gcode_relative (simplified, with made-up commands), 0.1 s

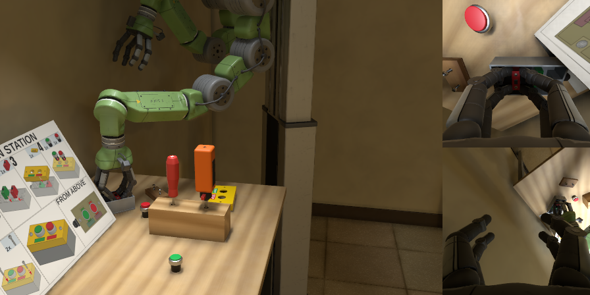R 428 2 354, 42 21 -88, -49 87 -3, 84, tips 18 -50 147, 18 50 147, -18 50 147, -18 -50 147. L 490 344 41, 4 -10 -99, 94 35 0, 8, tips 18 11 146, 18 -13 146, -18 -12 146, -18 12 146. Base. Camera 452 1602 579, -19 -93 -31, -98 20 0

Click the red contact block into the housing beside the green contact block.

T2 G91 G1 X0.0 Y-0.3 Z-1.2 A0.0 B0.0 C0.0 S0.0
